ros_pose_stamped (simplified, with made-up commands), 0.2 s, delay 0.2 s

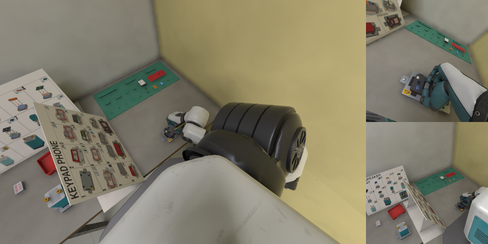R 286 -277 27, 2 22 -98, 98 -21 -2, 10, tips 18 29 106, 18 64 108, 6 44 66, -10 41 60, -22 41 54. Base. Head -50 60. Camera 32 -55 684, 32 -38 -87, -76 -64 0
pose: {position: {x: 0.2856, y: -0.2774, z: 0.0274}, orientation: {x: -0.775, y: -0.622, z: -0.078, w: 0.077}}
gripper: {position: 0.0097}
thumb: {thumb_x: 0.0179, thumb_y: 0.0291, thumb_z: 0.1064}
index: {index_x: 0.0179, index_y: 0.0637, index_z: 0.1080}
middle: {middle_x: 0.0062, middle_y: 0.0437, middle_z: 0.0662}
ring: {ring_x: -0.0100, ring_y: 0.0410, ring_z: 0.0595}
little: {little_x: -0.0216, little_y: 0.0408, little_z: 0.0541}
base: {forward: 0.0000, left: 0.0000, turn_left: 0.000}
head: {pan: -0.871, tilt: 1.046}

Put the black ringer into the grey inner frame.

pose: {position: {x: 0.2877, y: -0.2760, z: 0.0264}, orientation: {x: -0.775, y: -0.622, z: -0.077, w: 0.077}}
gripper: {position: 0.0062}
thumb: {thumb_x: 0.0175, thumb_y: 0.0308, thumb_z: 0.1050}
index: {index_x: 0.0186, index_y: 0.0597, index_z: 0.1060}
middle: {middle_x: 0.0062, middle_y: 0.0437, middle_z: 0.0661}
ring: {ring_x: -0.0101, ring_y: 0.0411, ring_z: 0.0602}
little: {little_x: -0.0212, little_y: 0.0408, little_z: 0.0540}
head: {pan: -0.871, tilt: 1.045}
